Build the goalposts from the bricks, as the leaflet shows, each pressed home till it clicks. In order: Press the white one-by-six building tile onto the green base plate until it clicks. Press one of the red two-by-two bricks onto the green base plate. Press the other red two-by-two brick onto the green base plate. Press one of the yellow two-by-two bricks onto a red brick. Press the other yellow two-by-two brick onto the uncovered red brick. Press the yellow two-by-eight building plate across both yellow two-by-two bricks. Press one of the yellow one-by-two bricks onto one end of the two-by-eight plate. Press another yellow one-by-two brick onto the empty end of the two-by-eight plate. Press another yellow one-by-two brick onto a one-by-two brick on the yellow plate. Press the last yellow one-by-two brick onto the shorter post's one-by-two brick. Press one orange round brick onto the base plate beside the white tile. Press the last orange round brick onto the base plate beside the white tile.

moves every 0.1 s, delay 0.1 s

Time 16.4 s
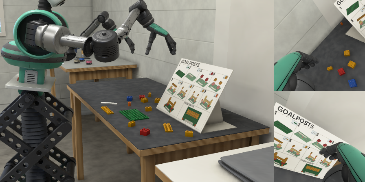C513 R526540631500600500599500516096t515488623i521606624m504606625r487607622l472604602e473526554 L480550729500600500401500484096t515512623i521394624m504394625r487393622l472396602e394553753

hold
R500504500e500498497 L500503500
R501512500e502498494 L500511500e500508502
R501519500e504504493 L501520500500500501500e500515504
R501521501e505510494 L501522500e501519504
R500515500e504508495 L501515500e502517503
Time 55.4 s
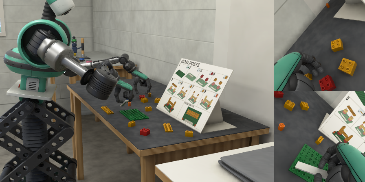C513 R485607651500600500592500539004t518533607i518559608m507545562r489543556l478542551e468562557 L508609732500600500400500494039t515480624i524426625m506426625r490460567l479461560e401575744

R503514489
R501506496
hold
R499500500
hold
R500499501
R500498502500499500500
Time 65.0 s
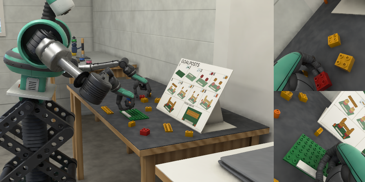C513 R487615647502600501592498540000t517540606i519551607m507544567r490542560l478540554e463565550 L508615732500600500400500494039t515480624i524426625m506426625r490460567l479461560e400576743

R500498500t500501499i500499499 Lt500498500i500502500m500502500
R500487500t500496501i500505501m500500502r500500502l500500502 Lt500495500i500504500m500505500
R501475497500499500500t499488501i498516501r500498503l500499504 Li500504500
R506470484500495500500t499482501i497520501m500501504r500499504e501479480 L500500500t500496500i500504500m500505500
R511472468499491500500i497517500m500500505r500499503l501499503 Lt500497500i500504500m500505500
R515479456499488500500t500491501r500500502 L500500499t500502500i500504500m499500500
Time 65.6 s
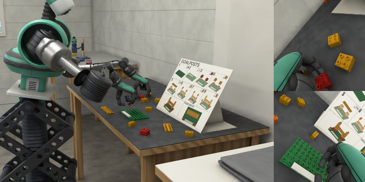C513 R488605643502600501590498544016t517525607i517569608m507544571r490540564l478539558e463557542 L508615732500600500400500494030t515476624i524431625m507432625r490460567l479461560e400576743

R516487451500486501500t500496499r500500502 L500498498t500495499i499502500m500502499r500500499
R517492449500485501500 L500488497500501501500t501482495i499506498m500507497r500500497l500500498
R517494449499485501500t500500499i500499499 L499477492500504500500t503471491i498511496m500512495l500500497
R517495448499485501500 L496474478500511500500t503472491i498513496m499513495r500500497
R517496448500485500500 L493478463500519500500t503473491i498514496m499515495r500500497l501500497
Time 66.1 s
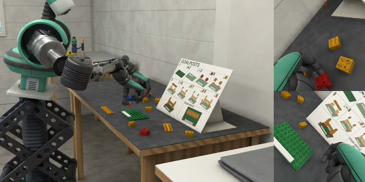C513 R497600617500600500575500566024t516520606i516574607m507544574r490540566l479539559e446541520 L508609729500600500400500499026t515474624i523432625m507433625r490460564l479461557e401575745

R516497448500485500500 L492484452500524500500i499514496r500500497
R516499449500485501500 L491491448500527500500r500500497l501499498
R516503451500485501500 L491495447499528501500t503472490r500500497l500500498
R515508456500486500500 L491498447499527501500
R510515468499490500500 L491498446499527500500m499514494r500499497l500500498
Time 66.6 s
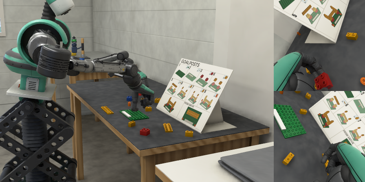C513 R506600590500600501555499583024t517520606i517573607m507544574r490540566l479539559e434533512 L503603704500600501410499543026t515474624i524433625m506433625r491460559l479460554e406575743

R505518482499494501500 L490498446499528500500
R501513493 L490499447499528500500
R500505498500499500500 L491501447499527500500r499499499l500499499
L491506449500525501500
L491510454500523501500
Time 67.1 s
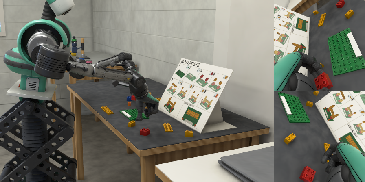C513 R508605583500600500549500587024t517520606i516573607m507544574r490540566l479539559e434534513 L498603675500600500442500581026t515474624i524433625m506433625r490459557l479460552e418578735

L494516468499517500500r500498499l500499499
L497519482499510500500
L498514493
L499505498
hold
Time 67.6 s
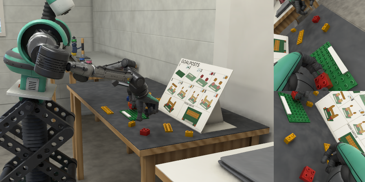C513 R508605583500600500549500587024t517520606i517573607m507544574r490540566l479539559e434534513 L496611663499600500461499592026t515474624i524433625m506433625r490457556l478458551e421580730

hold
L500500501500501499500
L500502501500503499500
L500504501499503499500
L500505500
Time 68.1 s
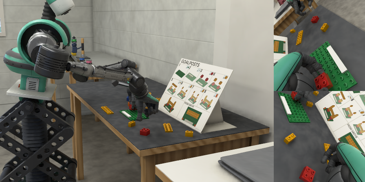C513 R508605583500600500549500587024t517520606i517573607m507544574r490540566l479539559e434534513 L496611663500600500463500593026t515474624i524433625m506433625r490457556l478458551e420580730

L500506501500501500500
L500506500
L500505500
L500507500
L500509500
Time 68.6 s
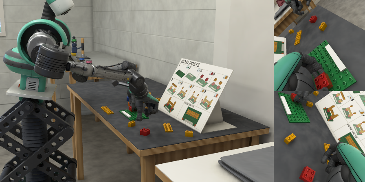C513 R508605583500600500549500587024t517520606i517573607m507544574r490540566l479539559e434534513 L496614663501600499465501594026t516474624i524433625m506434625r490457556l478458551e420581730

L500510500
L500510500
L500512500
L500513500
L501501500500500500500
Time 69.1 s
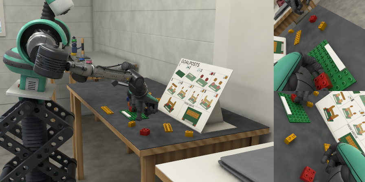C513 R508605583500600500549500587024t517520606i517573607m507544574r490540566l479539559e434534513 L496615663502600499465501593026t516475624i524434624m506435624r490457556l478458551e420581730

hold
hold
hold
hold
R500500500
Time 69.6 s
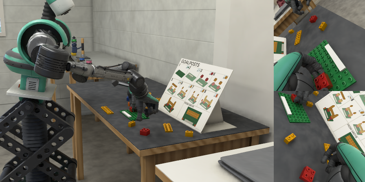C513 R508605583500600500549500587024t517520606i517573607m507544574r490540566l479539559e434534513 L497614663502600499465501594026t515475624i524433625m506434624r490457556l478458551e420581730

hold
Rt500499502i500502504m500500502
Rt501494511i500510513m499502516
Rt501483517i503521517m498517538
Rt498474514i506527511m499549546
Rt498476505i505519503m501557531
Ri505508499m502538510
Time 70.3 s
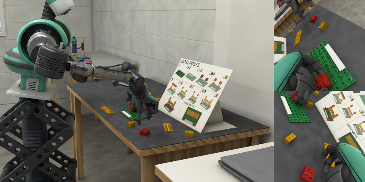C513 R508605583500600500549500587076t516498625i520601625m505576622r490540566l479539559e434534513 L497614663502600499465501594026t515475624i524433625m506434624r490457556l478458551e420581730

Rt499494498i503502499m501519500
hold
Ri500501500m500505500
Rt500499500
hold
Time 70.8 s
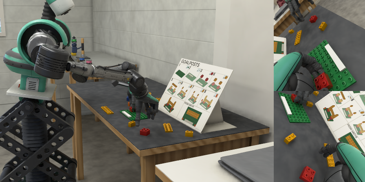C513 R508605583500600500549500587096t515488623i524606624m506606625r490540566l479539559e434534513 L497614663502600499465501594026t515475624i524433625m506434624r490457556l478458551e420581730

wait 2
R500501500t500511502i500491501m500494500 L498501501501500501500t501485497i499507499m500507498
R500503500t500517502i500486501m500489500 L498500501t500499500i500501500m500501500
R500504500t500516501i500486500m500488500 L499499501t500501500i500499500m500499500
R500503500t500511500i500488500m500488500 L500496500t500501500i500498500m500498500
R500503501t500510500i500488500m500488500 L500488500t500501500i500498500m500498500
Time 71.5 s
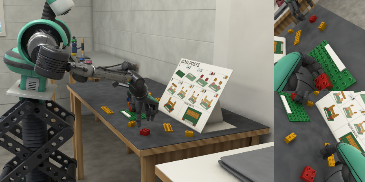C513 R508606583500600500549500587076t515503625i523592625m506596625r490540566l479539559e434535513 L496614663501600500465500594029t515477624i524432625m506433625r490457556l478458551e420581730

R499503501t500513500i500487500m500488500 L501480503500499500500t500502500i500498500m500498500
R499503500t500512500i500489500m500488500 L505477516500497500500t500503500i500497500m500497500
R500503500t500503500i500495500m500489500 L509477531500495500500m500496500r500502504l500501503
R500504500t500502500i500497500m500495500 L512483542500494501500i500498500r500501503
R500504500t500499500i500499500m501500500 L513490547500493501500r500502507l501502506
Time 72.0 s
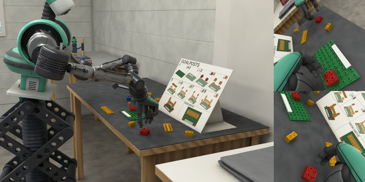C513 R508608583500600500549500587043t515517625i523575625m506576625r490540566l479539559e435535513 L499604672501600500460500592037t515480624i524428625m506428625r490458558l478459552e420576735

R500502500t501507499i500496500m500498500r500500499l500500499 L514495550500492501500i500499500r500500504l500501503
Rt500502500i500499500m500498500r501500500l500500501 L514498550500492500500m500499500r500500504l500500502
Rt500505499i500498499m500497499r500500499l500501500 L515500550501492500500i500499500r500500502l500500502
Rt500499500i500502500m500499500r500500501 L514502549501492501500r500500502
L513505547500493501500
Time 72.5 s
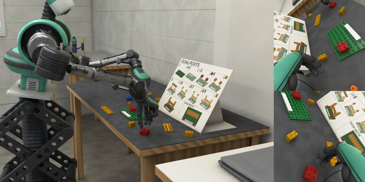C513 R508609583500600500549500587036t515522624i523572625m506573625r490540566l479539559e435535513 L506602698500600500447500585039t515480624i524427625m506426625r490459564l478461557e417571741

L512509543501493500500r500501501l501500502
Rl500499500 L509514531501495500500r500501501
L504517518501497500500r500501501
L501512507
hold
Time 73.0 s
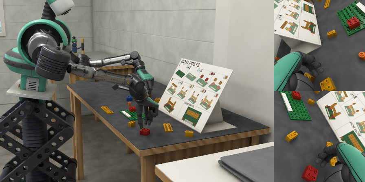C513 R508609583500600500549500587038t515521624i523574625m506573625r490540567l478539559e435535513 L511609715499600500440499580039t515480624i524426625m506426625r490460566l479461559e417571742

hold
hold
hold
R500505501 L500500500
R500510502
R500514501
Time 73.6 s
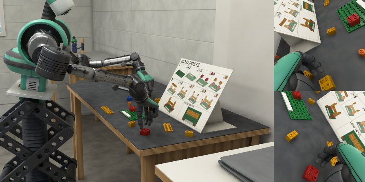C513 R508611584500600500549500587038t515521624i523574625m506573625r490540567l478539559e435536513 L511609715499600501440499580039t515480624i524426625m506426625r490460566l479461560e417571742

R500514500
R500511500
R500507500
R500503500
hold
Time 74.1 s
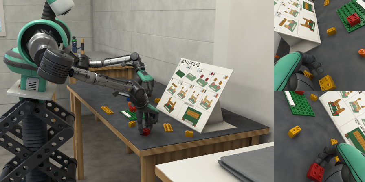C513 R508616584500600500549500587038t515521624i523574625m506573625r490540567l478539559e437538514 L511609715499600501440499580039t515480624i524426625m506426625r490460566l479461560e417571742

R499500500500500499500
hold
R500499500
hold
hold
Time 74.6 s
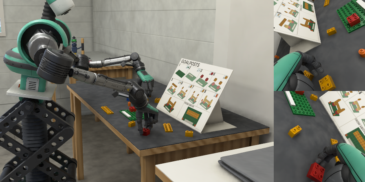C513 R508616584500600500549500587038t515521624i523574625m506573625r490540567l478539559e436538514 L511609715499600501440499580039t515480624i524426625m506426625r490460566l479461560e417571742

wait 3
Rt500504500i500495500m500495500
hold
R500499500t500504500i500495500m500495500
Rt500504500i500495500m500495500
Rt500499500i500495500m500495500
